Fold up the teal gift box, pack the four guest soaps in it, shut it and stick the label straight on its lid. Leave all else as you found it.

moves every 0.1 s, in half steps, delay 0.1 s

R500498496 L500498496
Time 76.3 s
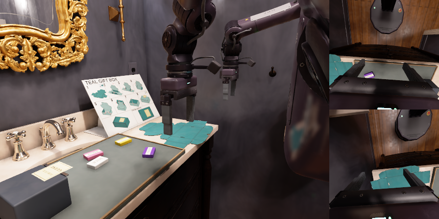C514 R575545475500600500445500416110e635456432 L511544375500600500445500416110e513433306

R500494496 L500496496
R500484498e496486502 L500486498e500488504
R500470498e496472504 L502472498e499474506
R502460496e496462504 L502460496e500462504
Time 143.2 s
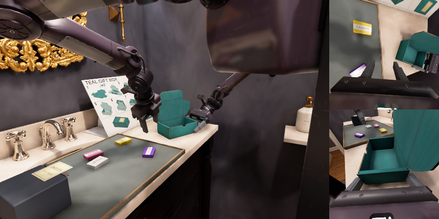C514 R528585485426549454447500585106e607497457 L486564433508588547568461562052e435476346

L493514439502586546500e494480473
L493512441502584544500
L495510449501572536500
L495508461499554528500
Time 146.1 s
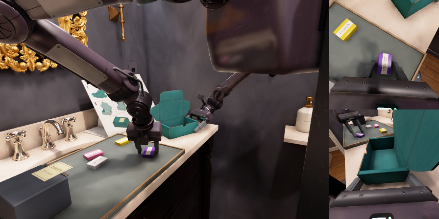C514 R528585485426549454447500585106e607497457 L485582416504591542599500490052e435478340

L502500498
hold
hold
L502482498
L502450498e493474491
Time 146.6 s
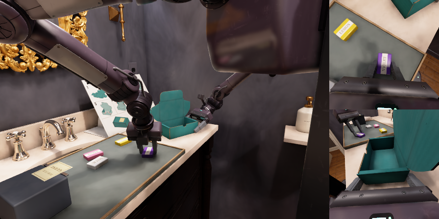C514 R528585485426549454447500585106e607497457 L485582416504591542599500490039e435478340

L504428518502492500500
L509426551500478500500
L515442582498464500500
L519466602500454500500
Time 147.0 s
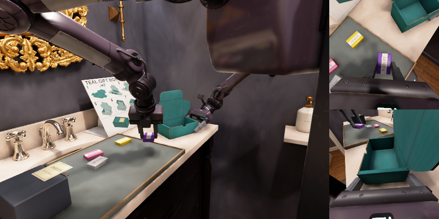C514 R528585485426549454447500585106e607497457 L486567426498591542600500505039e435473349

L522480610500450500500
L524484609500450500500
L535484602500456500500e575510629
L550486595500466500500e582508616
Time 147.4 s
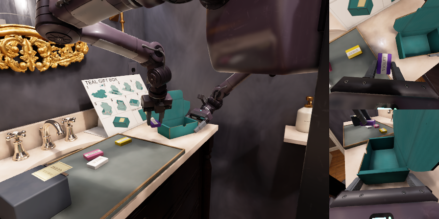C514 R528585485426549454447500585106e607497457 L490564447485591539593500536039e443476372

L565488586502478502500e587508600
L579494577502488502500
L586494574502492500500
L586494570500494500500
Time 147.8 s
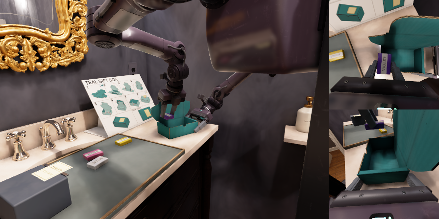C514 R528585485426549454447500585106e607496457 L505562467479591536587500550039e462478394

L576510565500496500500
L561540556
L537572539502498500500
L512596519
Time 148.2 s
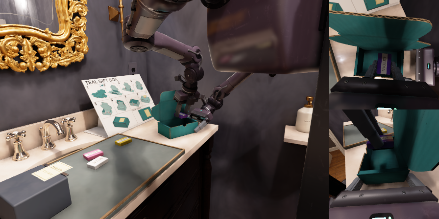C514 R528585485426549454447500585106e607496457 L521568481477591535585501553039e483481406

L496590504
L492558497
L494526497
L498508496
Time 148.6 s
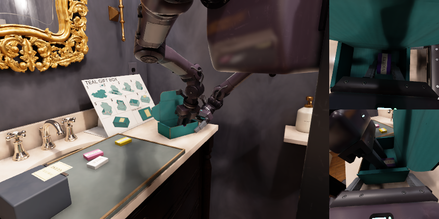C514 R528585485426549454447500585106e607496457 L521584483477591536585500553039e491490406

hold
hold
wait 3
L496498496
hold
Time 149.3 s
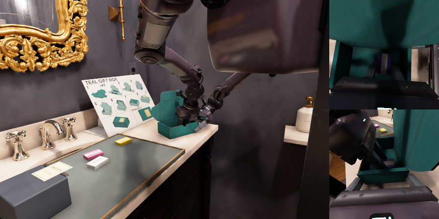C514 R528585485426549454447500585106e607496457 L521584482477591536585500553039e491490406

L496498496
hold
hold
L500498496500500500513
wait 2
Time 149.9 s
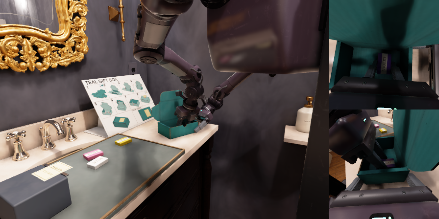C514 R528585485426549454447500585106e607496457 L521584482477591536585500553039e491490405

hold
hold
hold
L498492496
L501464494
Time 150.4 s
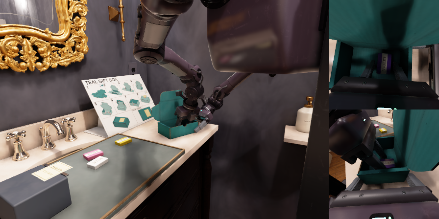C514 R528585485426549454447500585106e607496457 L521584482477591536585500553052e490489405

L501432490
L501406484
L494400475
L466426457e439464486
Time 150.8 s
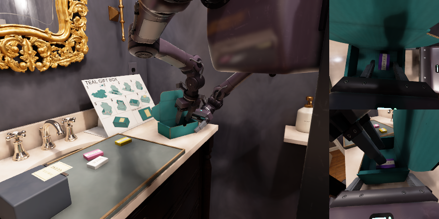C514 R528585485426549454447500585106e607496457 L521571481477590536585500553052e486484406

L433462436e416476468
L414488426
L408502424
L408508425500504500500
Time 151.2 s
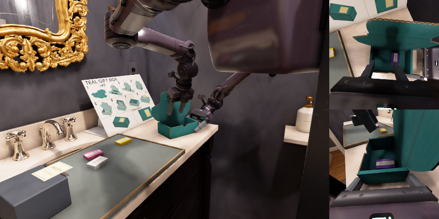C514 R528585485426549454447500585106e607496457 L509561469477590536585500553052e469479399

L410508430500512500500
L407510439498536500500
L406512451498558500500e412470382
L409512462500574498500e430460383
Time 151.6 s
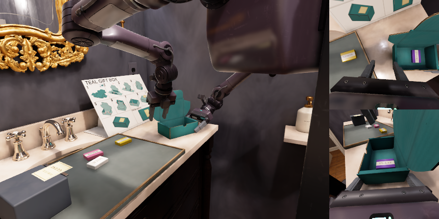C514 R528585485426549454447500585106e607496457 L489563454482591538591500541052e448477380

L416512468500582498500
L416514470500590500500
L412516470500596500500
L420512473502586500500
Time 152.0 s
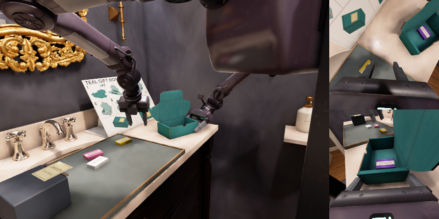C514 R528585485426549454447500585106e607497457 L470566447508591541598500482052e436470356

L436508474502568500500
L463504483500542500500
hold
hold
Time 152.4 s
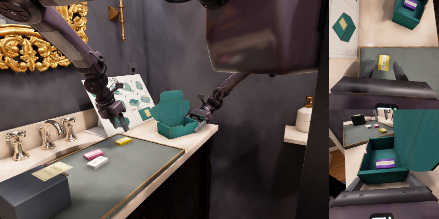C514 R528585485426549454447500585106e607497457 L455568442528590533577500436052e435467353

hold
hold
hold
hold
L504500500
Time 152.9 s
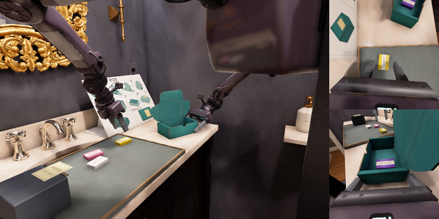C514 R528585485426549454447500585106e607497457 L456568442527591532577500436052e435467353

L506500501
hold
hold
hold
L502516498
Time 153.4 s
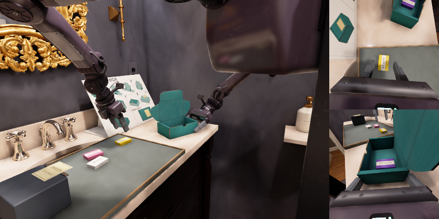C514 R528585485426549454447500585106e607497457 L456569442527591532577500436052e436468353

L502536500
L502550500
L502550500
L502540500
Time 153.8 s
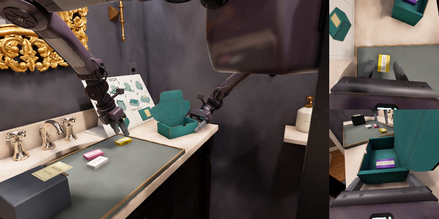C514 R528585485426549454447500585106e607497457 L456576442527591532577500436052e436471356

L502526500
L502512498
hold
hold
